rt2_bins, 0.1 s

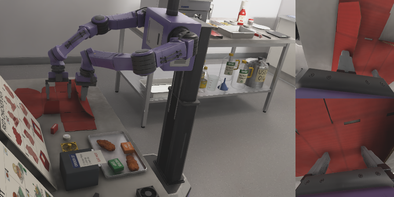R 604 5 859, 1 34 -94, -100 1 0, 93. L 497 98 893, 9 -1 -100, 100 -1 9, 0. Base. Camera 755 1462 1603, -36 -82 -44, -93 34 13

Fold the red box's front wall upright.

0 128 128 128 128 128 128 0 130 128 124 128 132 128 255 128 128 128
